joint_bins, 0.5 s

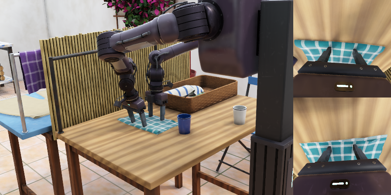R joints 69 12 -95 60 -69 -11 46, 527 -47 15, 0 6 -100, -100 0 0, 71. L joints 75 22 -107 70 -54 4 48, 529 66 18, 0 -24 -97, 100 0 0, 70. Torso joints 796. Camera -588 998 583, 72 -63 -29, -67 -74 -5

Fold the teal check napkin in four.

128 128 128 129 128 127 129 160 128 128 128 128 128 128 128 163 128
